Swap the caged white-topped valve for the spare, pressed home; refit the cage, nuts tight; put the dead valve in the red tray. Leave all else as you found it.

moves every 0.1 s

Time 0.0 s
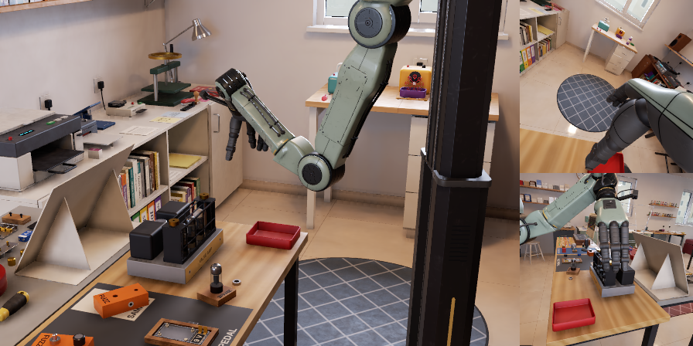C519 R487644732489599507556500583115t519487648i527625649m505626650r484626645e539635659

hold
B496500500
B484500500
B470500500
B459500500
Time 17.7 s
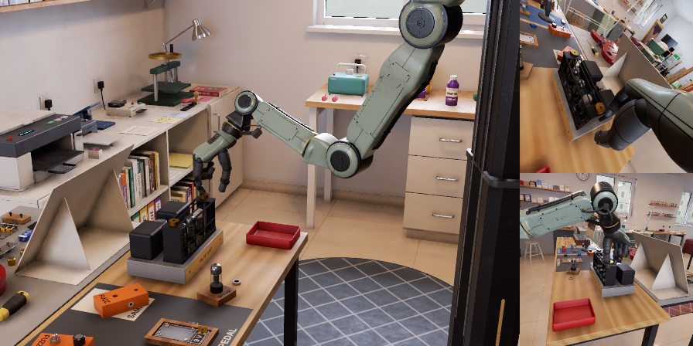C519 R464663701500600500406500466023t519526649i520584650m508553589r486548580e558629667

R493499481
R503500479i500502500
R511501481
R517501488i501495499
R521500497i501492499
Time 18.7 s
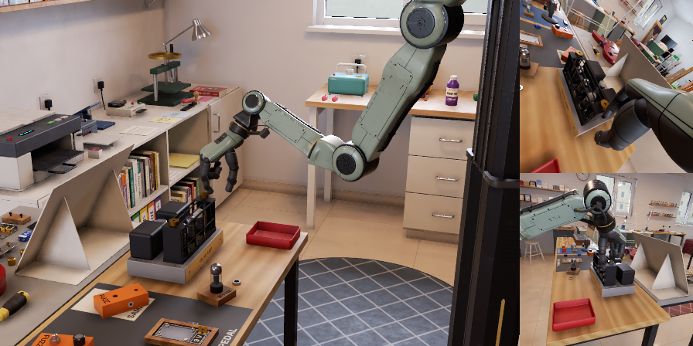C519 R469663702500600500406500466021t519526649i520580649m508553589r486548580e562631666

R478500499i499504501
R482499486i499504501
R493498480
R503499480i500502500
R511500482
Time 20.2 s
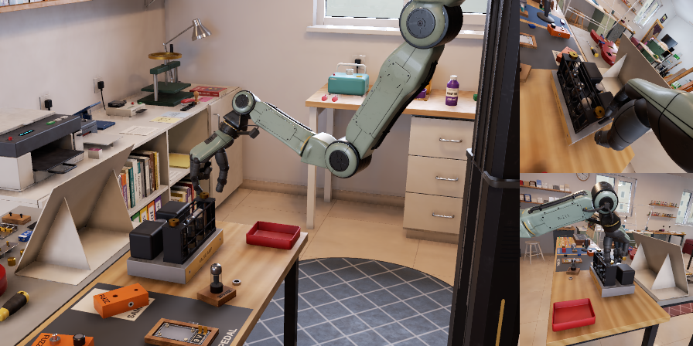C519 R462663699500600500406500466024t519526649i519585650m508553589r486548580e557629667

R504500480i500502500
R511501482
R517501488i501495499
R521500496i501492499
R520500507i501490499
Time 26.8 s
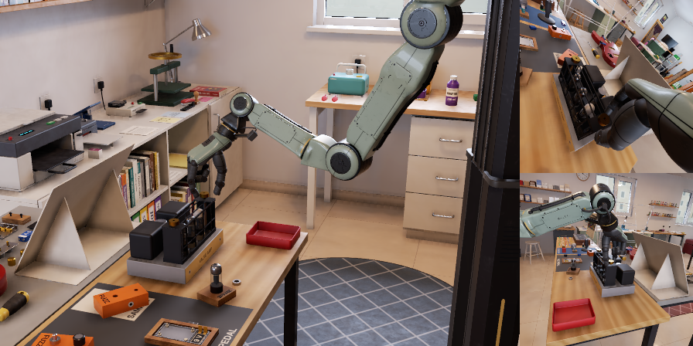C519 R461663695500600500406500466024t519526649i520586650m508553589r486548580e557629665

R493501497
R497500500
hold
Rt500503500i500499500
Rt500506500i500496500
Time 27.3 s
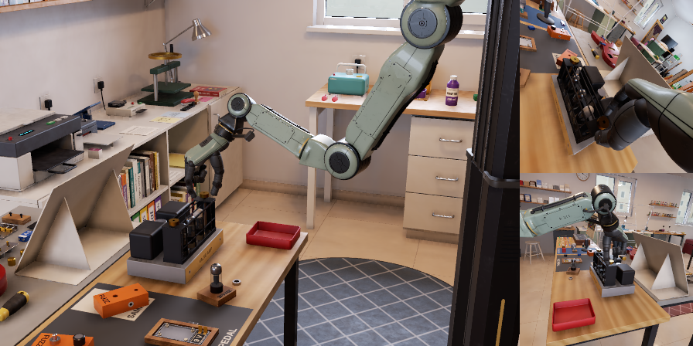C519 R460664694500600500406500466022t519528649i520586650m508553589r486548580e556629665

Rt500506500i500496500
Rt500506500i500495500
Rt500505500i500495500
Rt500505500i501495500
Rt500500499i501495500
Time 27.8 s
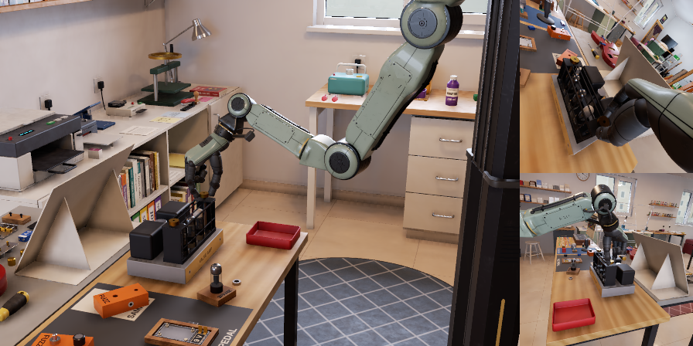C519 R460664694500600500406500466012t519535649i521579650m508553589r486548580e557629665

Ri501495500
Rt500504499i500497499
Rt501510498i500495498m500500497r500500497
Rt501512498i501493498m500499496r500500496
Rt501509498i501494498
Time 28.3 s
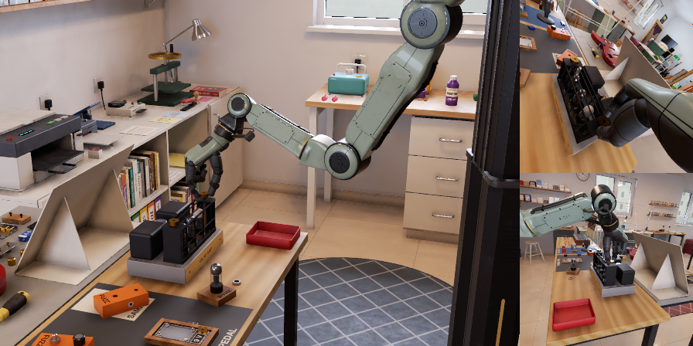C519 R460664694500600500406500466009t520536649i521578650m508552586r486548577e557629665

Rt500505499i500497499m500500496r500500497
Rt500504499m500500496r500500497
Rr500501497
R500498500m500500498
R499490500
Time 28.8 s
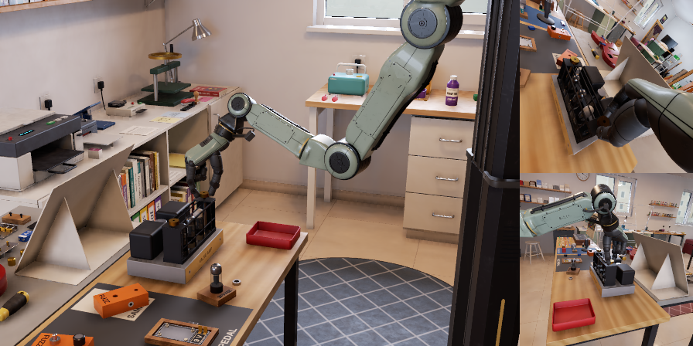C519 R460663694500600500406500466010t519536649i520578650m508552582r486549573e557629665

R498482500500502500500
R492483500500508500500
R487489501500514500500
R483495501500517500500
R482498501500519500500
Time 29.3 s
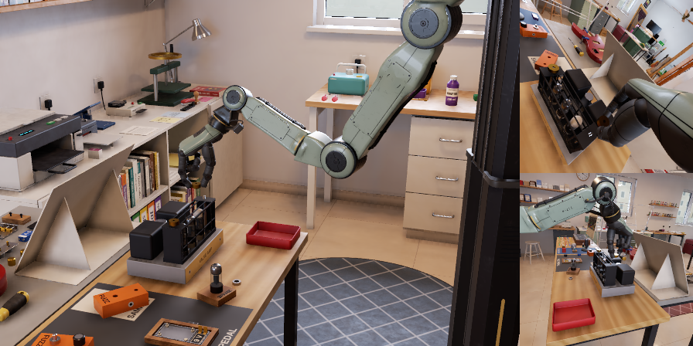C519 R455657695500600500401500484010t519536649i520578650m508553581r486549573e554628664

R482500501500519500500t501505499i501496499
R482500501501519500500t501506499i501495499m500500499r500501499
R482500501501519501500t501507499i501494499m500501498r500501498
R482500501500519501500t501507498i501493498m500501497r500501497
R482500501500519500500t501508498i501491498m500500497r500501497
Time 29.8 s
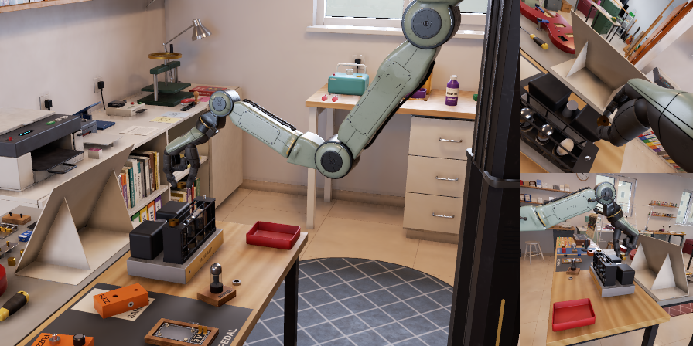C519 R444657695500600499403500524010t520537649i521578650m509554579r486551570e549627660

R482501501501519500500m500500497r500501497
R484511501501517500500
R486522500501514500500
R492527500501508500500
R498526500
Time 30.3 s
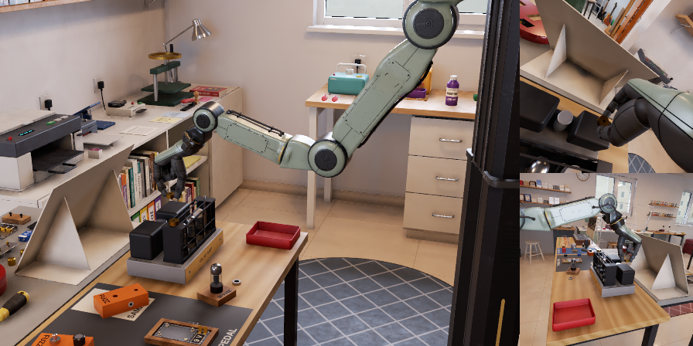C519 R437665695501600500412501547010t520537649i521578650m509553577r486551568e544625657

R501520500500500501500
R501513500t500506499i501494499
R501506500t500502500i500498500
Rt500499500i500501500
hold
Rt500499500i500501500
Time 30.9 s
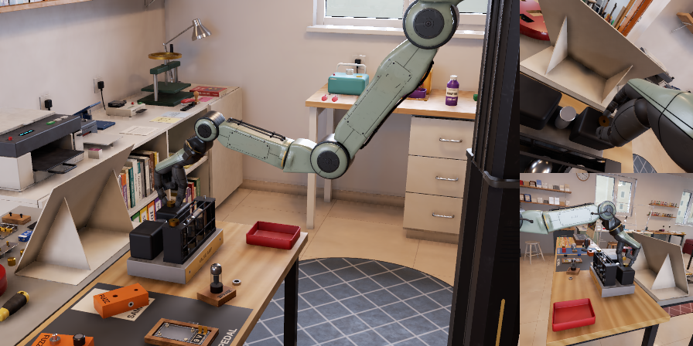C519 R437671695500600500412500547012t520535649i520579650m509553577r486551568e546626657

Ri500501500
Rt500497500i499503500
Rt500494500i499506500m500499504r500499503
Ri499504500m500500507r500498507
Ri500502500m500500507r500497508
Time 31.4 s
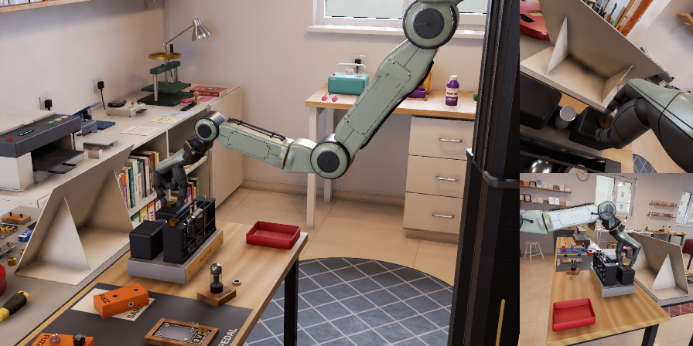C519 R437671695500600500412500547018t520531649i520584650m509553579r486551569e546626657

Rm499500507r500498507
Rm499500503r500499505
Rt500499500m500500503
Rm500500503
Rr500500501
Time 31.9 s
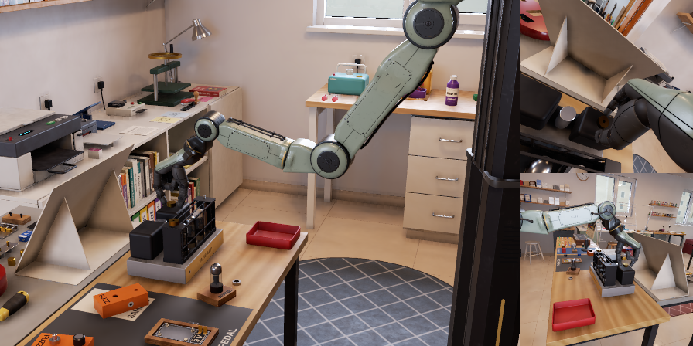C519 R437671695500600500412500547021t519528649i520585650m508552587r486548579e546626657

Rm500500502
hold
R500499500t500499500i500501500
R500491500t500498500
R500481499
R501471493500502500500t500499500
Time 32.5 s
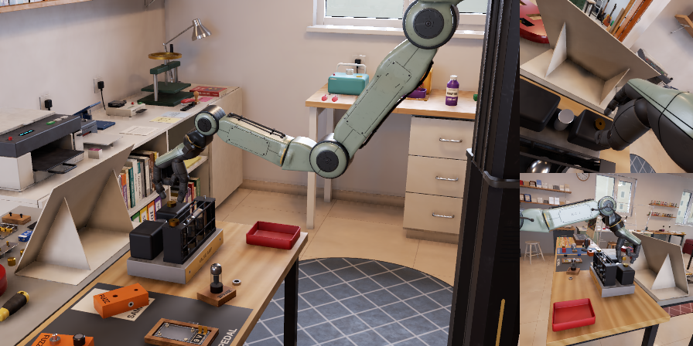C519 R437665695500600500412500548023t519527649i520586650m508552589r486548580e545625657

R502467485500505500500
R504476470500509500500
R506489455500512499500
R507498448500514499500
R506500447500515499500
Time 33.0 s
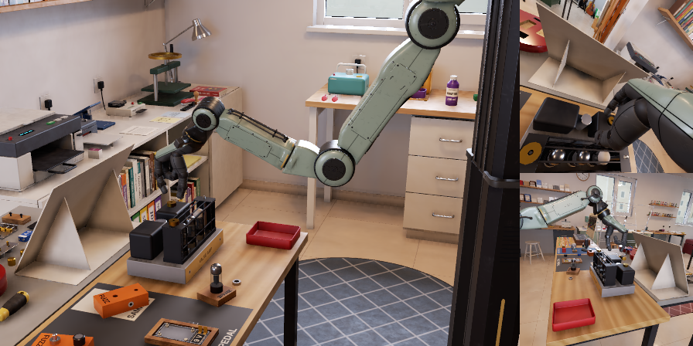C519 R440657674500600500424500565023t519527649i520586650m508552589r486548580e547627648

R507501448500515499500
R506500449500515500500
R506500453500514500500
R505501459500512499500
R503504471499508499500
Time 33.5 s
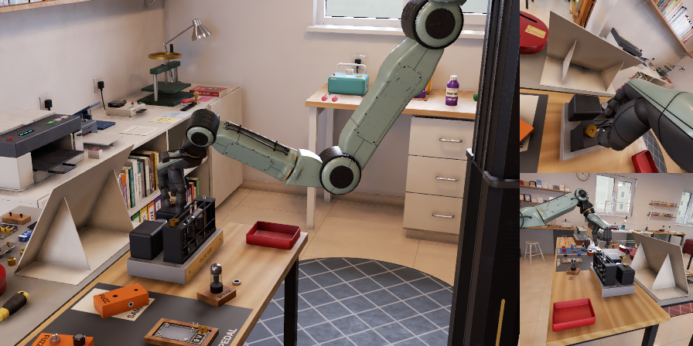C519 R444657649499600500443499582023t519527649i520586650m508552589r486548580e547628635

R502505484499504499500
R501504494
R500501499500500500500
hold
hold
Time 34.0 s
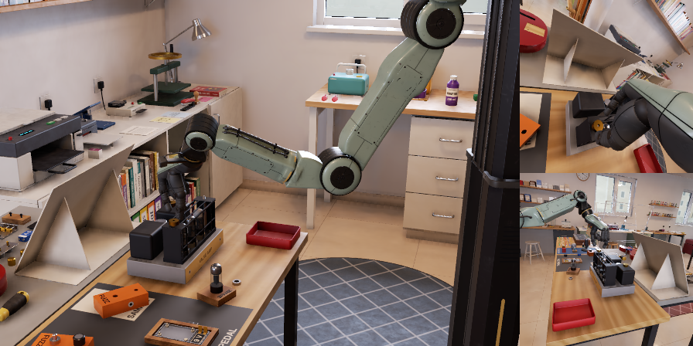C519 R444658647500600500444500583023t519527649i520586650m508552589r486548580e546627633

R500507500
R500513500
R500514501
R500512500
R500507500
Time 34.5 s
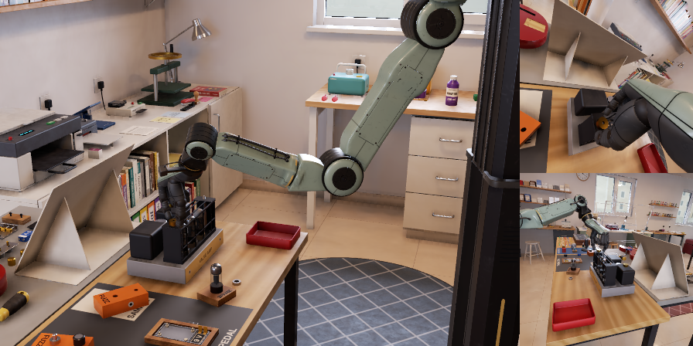C519 R444664647500600500444500583023t519527649i520586650m508552589r486548580e548628633

hold
hold
Rt500503500i500498500
Rt500506500i500494500
hold
Rt500505500i500494500
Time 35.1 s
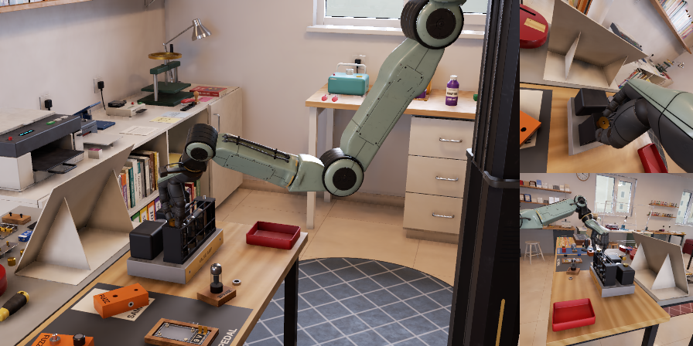C519 R444664647500600500444500583015t519532649i520581650m508552589r486548580e548628633

Rt500505500i500494500
Rt500505500i501494500
Rt500499500i501494500
Rt500506498i501494498
Rt501517495i502484495m500500497r500501497
Rt503527491i504476490m500500496r500500496
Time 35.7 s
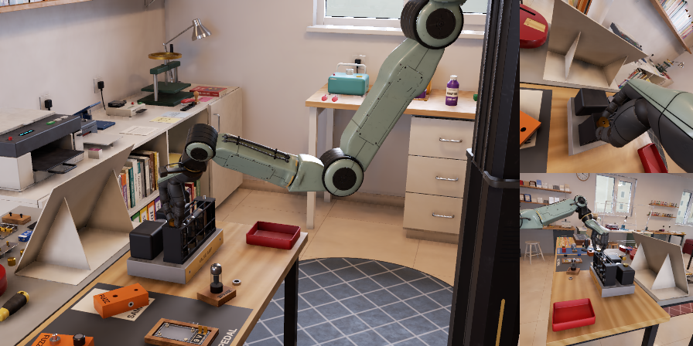C519 R444664647500600500444500583010t520535649i521575650m508553588r486549578e548628633

Rt503528490i505474490
Rt503528491i505473490m500500496r500500497
Rm500500496r500500497
Rm500500496r500500497
Rm500500496r500501497
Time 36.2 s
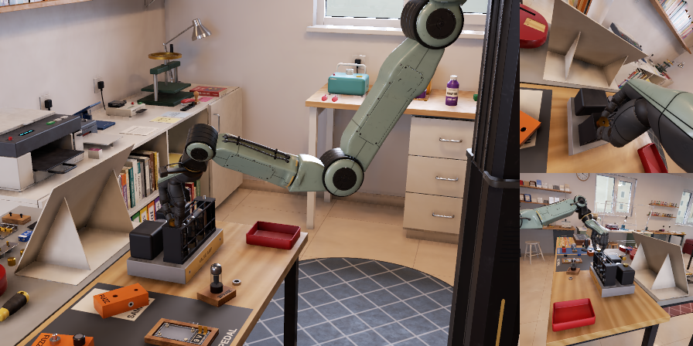C519 R444664647500600500444500583008t518536648i523575650m508553581r486548573e548628633

R500500500500497500500m500500496r500501497
R500500500500484500500
R500500500500470500500t506527490m500501497r500501497
R500500500499465500500
R500500500499465500500
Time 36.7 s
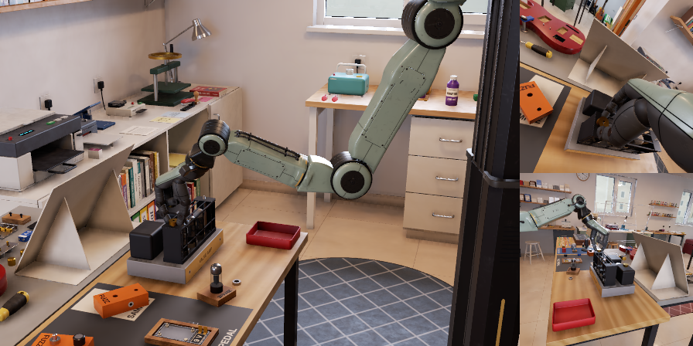C519 R444664647500600500414500551009t519536648i523575650m508554577r486550569e554632637

R500500500500465500500m500501499r500502499
R500500500500466500500
R500500500499467500500
R500500500499467500500t506527491
R501500500499466500500
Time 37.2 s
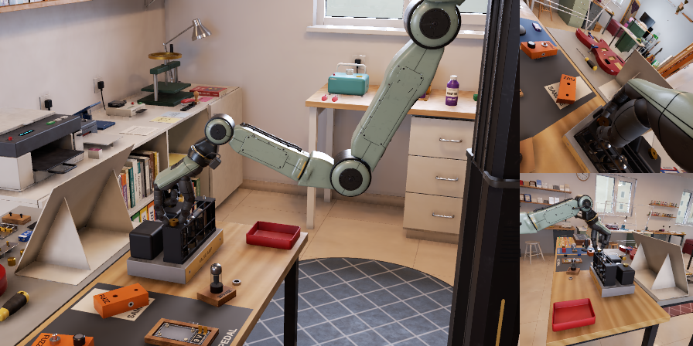C519 R444664647500600500400500496009t519536648i523575650m508555576r486552568e556632643

R501500500500469500500
R500500499500481500500
R501500499
hold
hold
Rt505520494i502479493
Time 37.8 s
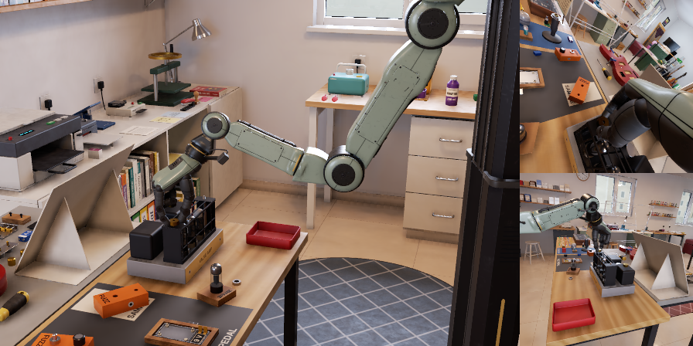C519 R444664647499600500406500466010t520536648i523575651m508555576r486552568e553631647

Rt501507498i500493498
Rt500499500i500501500
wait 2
R500500500t501499500i500500499
Rt501497500i500502500
Rt501493500i499506500m500499504r500498503
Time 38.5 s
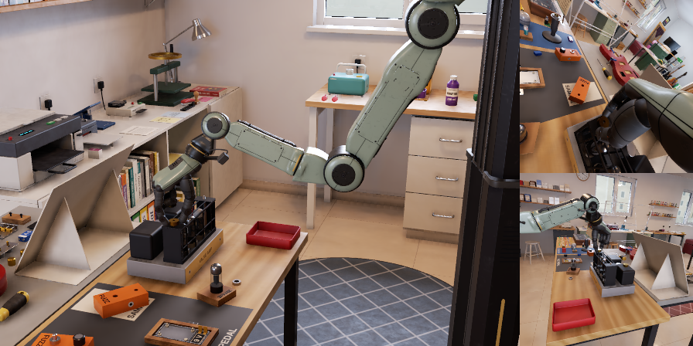C519 R444664647500600500406500466015t520533648i523579650m508555576r486552568e553631647

Rt500492500i498509499m500498508r500499506
Rt499495500i497506499m500498509r500499506
Rm500499508r500499507
Ri499500500m500500506
R501499500m500500503r500498504
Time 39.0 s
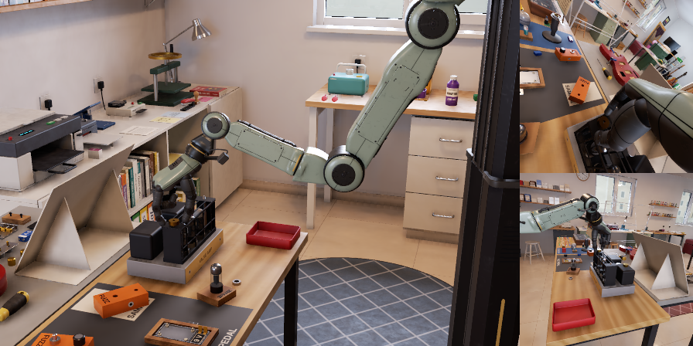C519 R444664647500600500406500466023t520527648i520586650m508552587r486550577e553631647

R505498502m500500502r500499503
R510498503
R514499497
R516500492
R519501494i501495500
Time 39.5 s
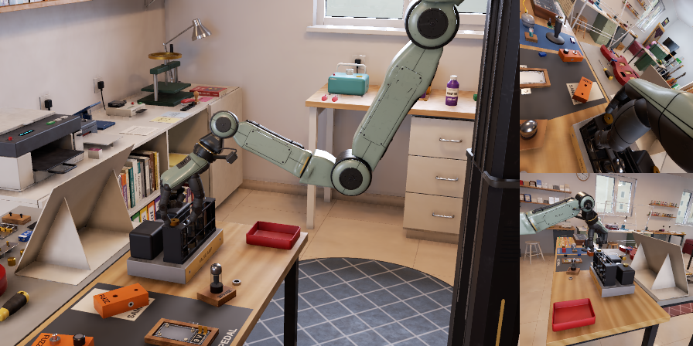C519 R450663645499600500406499466027t520526648i519593650m508552589r486549580e557633646

R521501502i501491500
R518501513i501488499
R511502523i500486498
R497502528i499490498
R485501522i499499500
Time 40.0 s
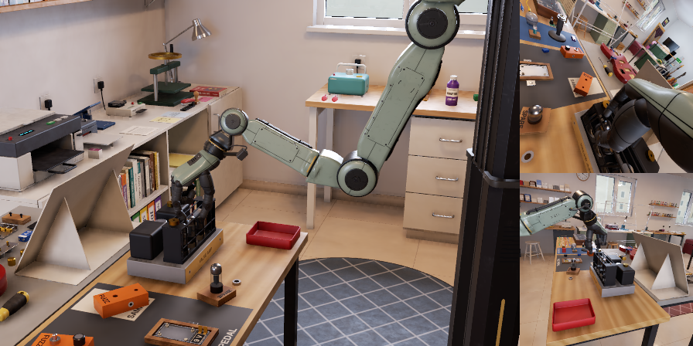C519 R454663654499600500406499466021t519526648i520580649m508552589r486549580e561634648

R478500506i499504501
R478500492
R487499483i499503500
R498499480i500502500
R508500481
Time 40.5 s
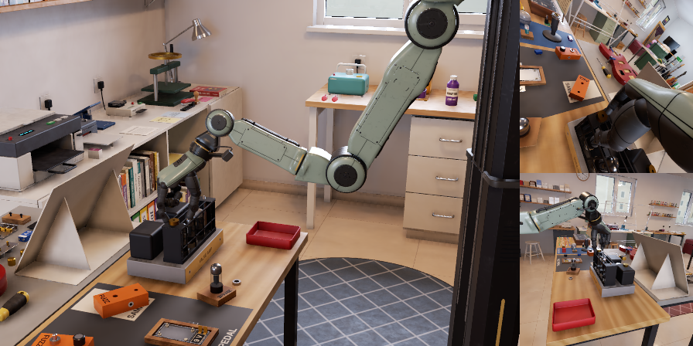C519 R447663649500600500406500467025t519527648i519590650m508552589r486549580e554631647

R514500484
R519501492i501494499
R521501502i501491499
R518501514i501489499
R511502523i500487499
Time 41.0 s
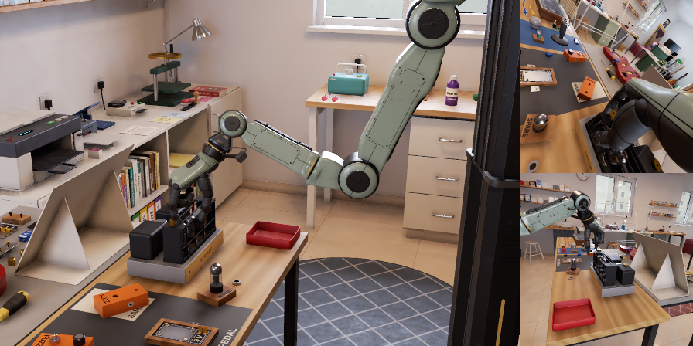C519 R456663647499600500406499465024t519526648i522587650m508552589r486549580e561634646

R498502528i499490499
R486502524i498498499
R479500508i499503500
R479499492i499505501
R488499482
